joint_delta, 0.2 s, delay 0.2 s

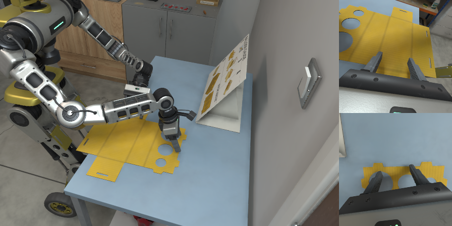R joints 56 23 -49 64 -136 80 22, 619 -207 829, 31 3 -95, 8 -100 -1, 74. L joints 37 13 -52 88 75 -65 130, 412 -99 837, -8 -78 -62, -100 10 0, 70. Torso joints 395. Base. Camera 637 -871 1537, -7 76 -65, 99 14 6

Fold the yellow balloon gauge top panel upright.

R546459497373514465428500 L498500499499499502498500 B500500500
